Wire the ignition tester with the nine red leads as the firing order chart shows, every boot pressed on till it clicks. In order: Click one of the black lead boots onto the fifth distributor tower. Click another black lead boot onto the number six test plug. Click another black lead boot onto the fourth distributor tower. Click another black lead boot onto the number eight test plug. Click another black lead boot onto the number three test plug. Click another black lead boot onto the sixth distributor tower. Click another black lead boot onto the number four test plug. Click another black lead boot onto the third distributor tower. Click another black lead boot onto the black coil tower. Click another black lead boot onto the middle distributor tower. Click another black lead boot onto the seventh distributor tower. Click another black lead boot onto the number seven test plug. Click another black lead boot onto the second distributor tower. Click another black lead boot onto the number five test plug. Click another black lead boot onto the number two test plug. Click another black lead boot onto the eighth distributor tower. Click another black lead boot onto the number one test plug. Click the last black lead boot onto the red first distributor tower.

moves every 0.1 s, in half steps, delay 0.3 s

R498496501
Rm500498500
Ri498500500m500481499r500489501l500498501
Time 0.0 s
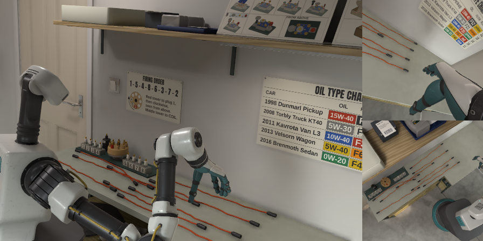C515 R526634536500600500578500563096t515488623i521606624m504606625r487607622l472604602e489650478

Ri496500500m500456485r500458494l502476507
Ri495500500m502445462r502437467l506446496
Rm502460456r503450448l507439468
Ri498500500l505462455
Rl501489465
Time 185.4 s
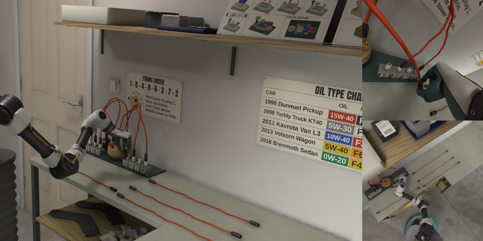C515 R442668724519598499593482532003t515533624i516558625m506545563r490543556l478541551e383662651

B483472495
B485476496
B488480497
B490484498
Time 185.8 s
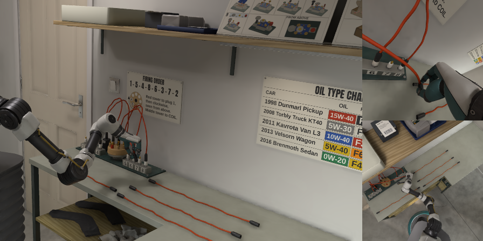C515 R455668710519598499594482530003t515533624i516558625m506545563r490543556l478541551e396662638

B493489499
B496494499
hold
hold
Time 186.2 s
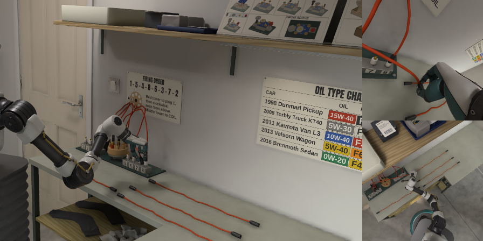C515 R462668702519598499594482529003t516533624i516558625m506545563r490543556l478541551e403662629

hold
hold
hold
hold
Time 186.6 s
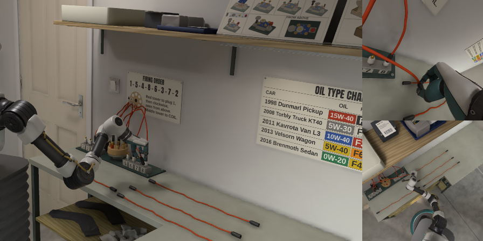C515 R463668701519598499594482529003t516533624i516558625m506545563r490543556l478541551e405663628

hold
hold
R487494509502502500500
R474492520506502501500
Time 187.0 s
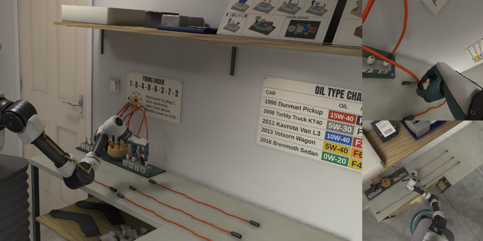C515 R463668701519598499594482529003t516533624i516558625m506545563r490543556l478541551e405662628

R453488540512504503500
R436484556517508504500
R425480567525510506500
R420482570529512509500
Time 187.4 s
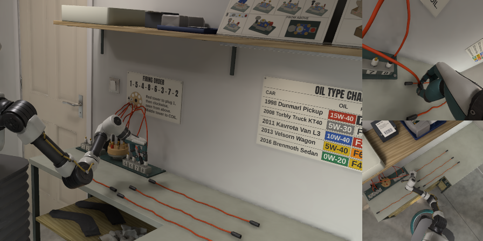C515 R460668704519598501594482528003t516533624i516558625m506545563r490543556l478541551e403663630

R421482568532514510500
R421482568534516511500
R422482569534516511500
R423482567534514511500
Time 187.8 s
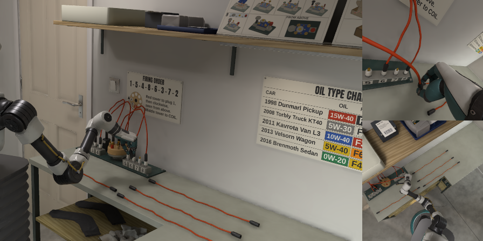C515 R446665718514598516597483518003t516533624i516558625m506545563r490543556l478541551e390666642

R423482567534514511500
R423486567534514511500
R425484574535514509500
R433486578533514508500
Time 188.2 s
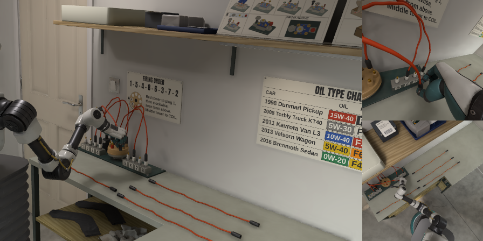C515 R431662732510592538599488504003t516533624i516558625m506545563r490543556l478541551e375667653

R451490588531514510500
R475494597527512509500
R508502599519508505500
R531508595514504503500t503520493i503481492
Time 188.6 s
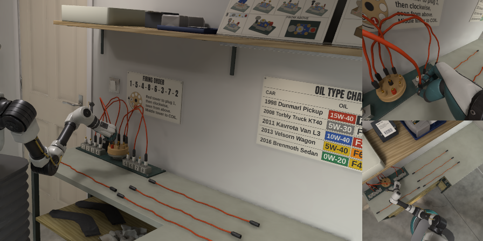C515 R417659748509582556600495492003t516534624i516558625m506545563r490543556l478541551e360665660

R536514584t504524491i504477490
R527512571t504527489i504474488
R514510551t504530487i505471486
R508506535t504533484i507468483
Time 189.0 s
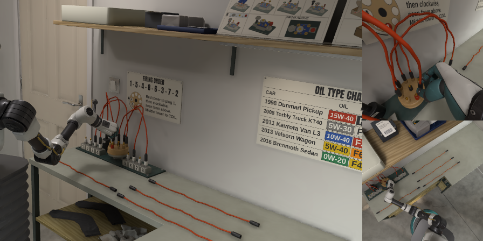C515 R419660768509575566599500487003t516534624i517558625m506545563r490543556l478541551e361656669

R503504519t504534483i507467482
R501500511t503528488i505473487
Rt502519493i504480492m500501499r499501499l500501499
Rt501515495i503484494m500500499
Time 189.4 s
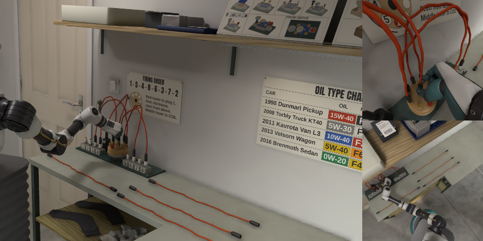C515 R422663779509575566599500487002t517534624i516558625m506545562r490543556l478541551e365647677

R498496500
Rm500500501l501500501
hold
hold
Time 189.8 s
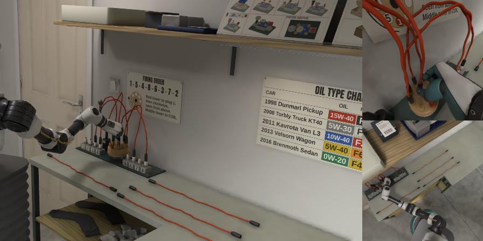C515 R422663780509575566599500487003t516534624i518559626m506545562r489544555l478542550e365645678

hold
hold
hold
hold
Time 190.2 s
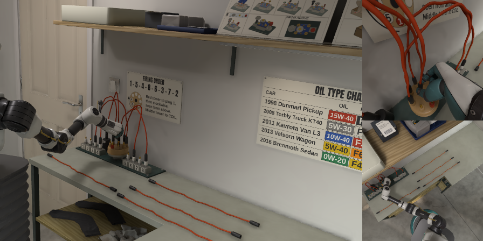C515 R422664780509575566599500487004t516533624i517558626m506546563r489544555l478542551e365645678

hold
hold
R500500498492502498500
R502504499486502497500
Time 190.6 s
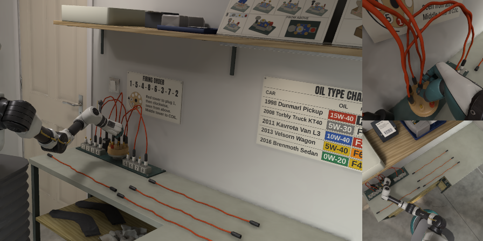C515 R422663780509575566599500487004t516534624i517558626m506546563r489544555l478542551e365645678

R500510498487500495500
R499516498491500496500
R494516499495500495500
R494510499498500493500
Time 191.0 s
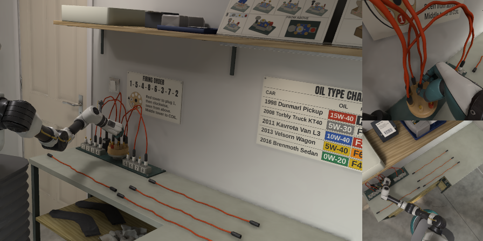C515 R423665780510578562599498486004t516534624i517558626m506546563r489544555l478542551e366643679

R494510499t501520493i503480492
R496506499499500498500t502524491i504477490
Rt502527489i504474488
Rt503530486i506471485
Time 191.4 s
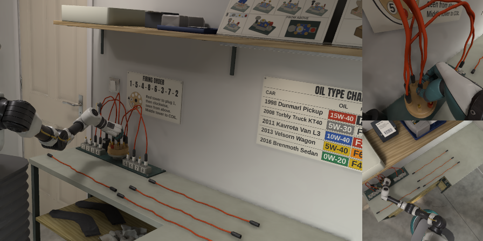C515 R423667780513580559599494486003t517534624i517558626m506546563r489544555l478542551e365642679

Rt503533484i507468483
Rt503534483i507467481
R497506497499500498500
R495510497500500494500
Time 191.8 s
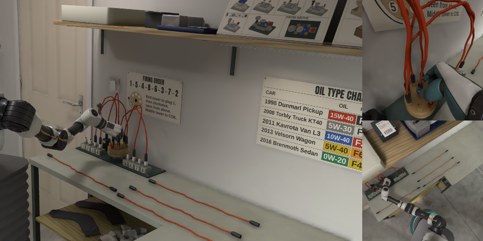C515 R423667780514580559599493486003t517534624i516558625m506546563r489544555l478542551e365642679

R492516498498500491500
R492524498498500491500
R494528499498500493500
R495532497
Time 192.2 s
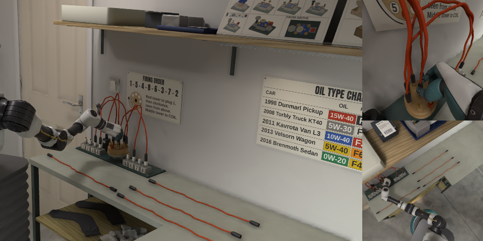C515 R422668780516579559599490486002t517535624i516559625m506546563r489544555l478542551e365642679

R497530497496500499500
Rt501531485i507465481
hold
hold
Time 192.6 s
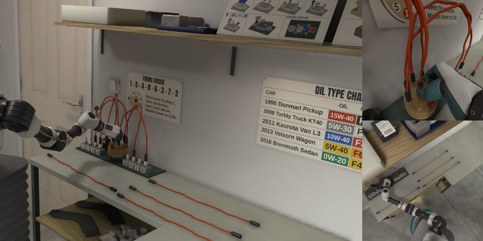C515 R422669780520578559598485486001t518536623i516560625m506546563r489544555l478542551e364643679

hold
R496514499497500505500
R498506500498500508500
R498496500499500510500t499530486
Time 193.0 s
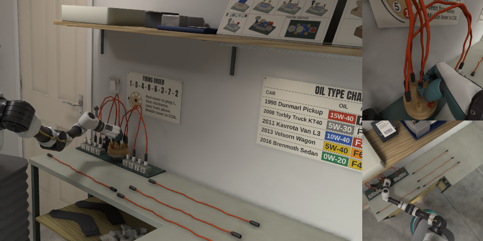C515 R422669780521578559598485486001t518537623i516560625m506546563r489544555l478542551e364643679

R499490498499500510500
R499488498
Rt500531485i507464480
hold
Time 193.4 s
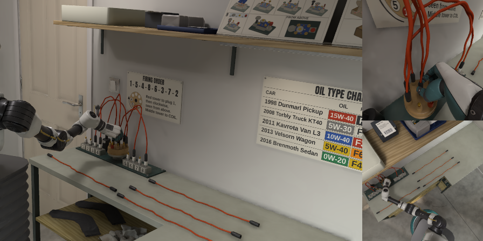C515 R422669780517579559598489486002t517536623i516560625m506546563r489544555l478542551e364643679

hold
hold
hold
hold
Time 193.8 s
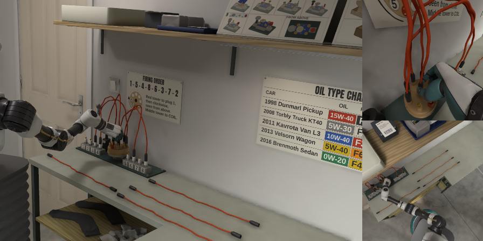C515 R422669780515580558599491486002t515536624i516559625m506546563r489544555l478542551e365643679

hold
hold
hold
R499496498
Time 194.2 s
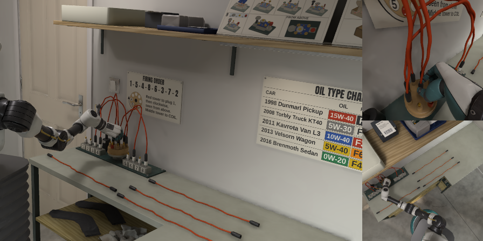C515 R422669780515580558599491486002t515535624i516559625m506546563r489544555l478542551e365643679

R499498498t502525490i505472487
Rt500509497i501490497
Rt500499500i500501500
Rt500497500i500503500
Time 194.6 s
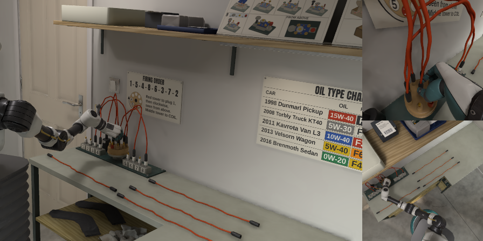C515 R422669780515580559599491486002t514535624i516559625m506546563r489544555l478542551e365643679

Rt500496500i500505500
Rt501494500i500506500m500498504r500498504l500498503
R499498498i500504500m500497505r501497506l501497505
Ri499501500m500499505r501498507l500499503
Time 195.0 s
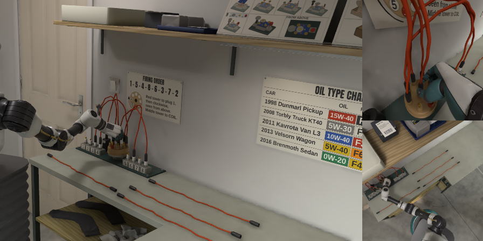C515 R422669780515580559599491486007t514532624i516562626m506546563r489544555l478542551e365642679

Rt500500501m500500503l501499505
R495494495m500500502r500501503
R494490490m500500502r500500502l501499504
R493486480m500500502l500500502
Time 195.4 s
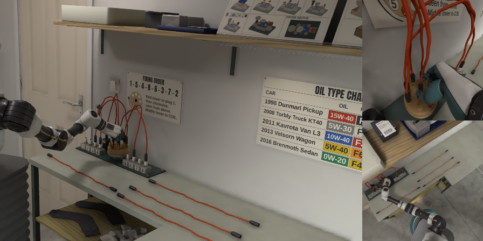C515 R423669780515580558599491486013t515527624i515566626m506543568r490541562l478540555e365642679

R490480468t500498500i500501500m500500502r500499501
R480470449m500500502r500499501
R470464430m500500502r500499501
R460468413500494500500m500500502
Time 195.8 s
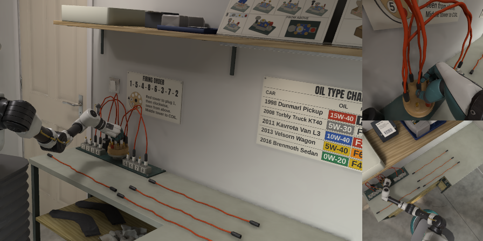C515 R422668778515580558599491486012t515528625i515566626m506543570r490541565l479539559e364644678

R456478406500488500500m500500502
R482500402498482501500
R517522401498476501500m500501502
R554540411498468501500
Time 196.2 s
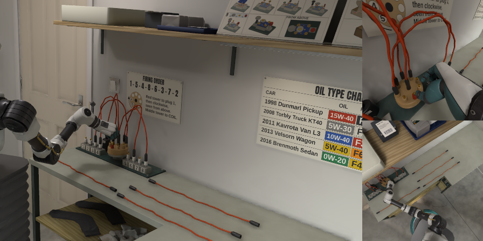C515 R416662764514580559599491489014t515526625i515568626m507543572r490540566l479539559e359655670

R574548422500464502500
R582548430497462503500
R583544433497460503500
R583536434497460503500
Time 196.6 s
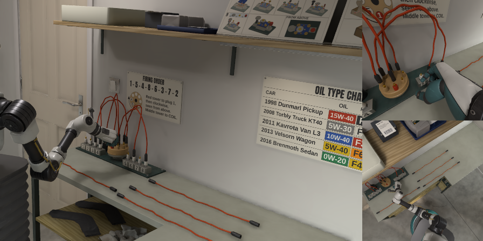C515 R421667746502580560599492507015t515526625i515568626m507544574r490540566l479539559e362669654

R585532433499458504500
R586522429499458504500
R587512425499460504500
R587500425499462504500
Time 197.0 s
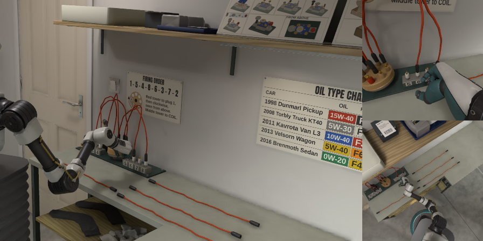C515 R437676732485581556594495533015t515526625i515568626m507544574r490540566l479539559e388672631

R584494429497464503500
R582490430497466503500
R579490434499470504500
R579502440500474502500
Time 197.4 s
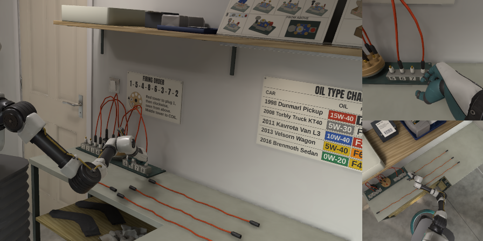C515 R454679718468581549582497558015t515526625i515568626m507544574r490540566l479539559e415655607

R576522453500478502500
R559538472500482502500
R531542493
R509532504500494500500
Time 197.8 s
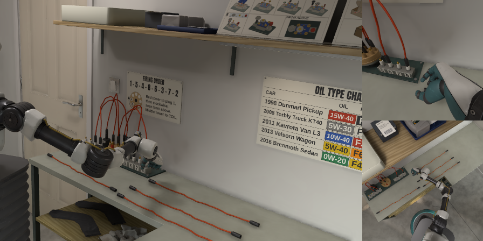C515 R470680705458581541569499573015t515526625i515568626m507544574r490540566l479539559e429634599

R499514506
hold
hold
hold
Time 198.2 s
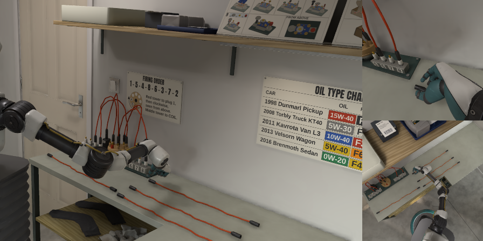C515 R477687704454581538564500577015t515526625i515568626m507544574r490540566l479539559e427639608

hold
R501506502
R504518507
R504526509
R502528507
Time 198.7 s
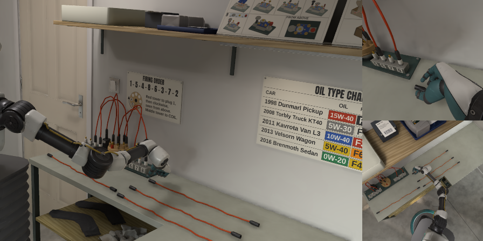C515 R477688704454581538563500577015t515526625i515568626m507544574r490540566l479539559e427640609

R500526502
R498522500
R496516499
R496510499
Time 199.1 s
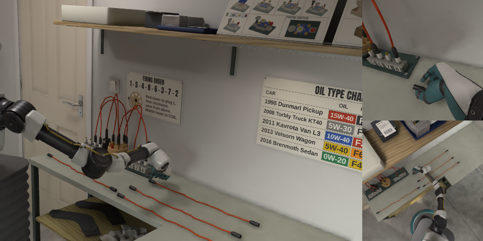C515 R478693705454581537563500577015t515526625i515568626m507544574r490540566l479539559e425643615

R497504497
Rt499500499
hold
Rt499506500i501493500
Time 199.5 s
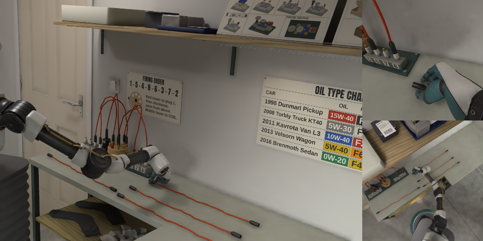C515 R478697706454581538563500577015t516526625i515568626m507544574r490540566l479539559e424644618

R496500499498500500500t499504500
Rt499505500i500493499
Rt499505500i500493500
Ri500494500
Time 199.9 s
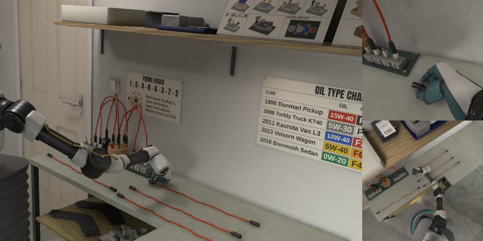C515 R478697705455581538563499577012t516528625i516565626m507544575r490540566l479539559e424644618

R496500499t499506500i501494500
Rt499505498i501495498m500500499
Rt500512496i502489496m500500497r500501498l500500498
Rt500518494i503483493r500500497l501500497
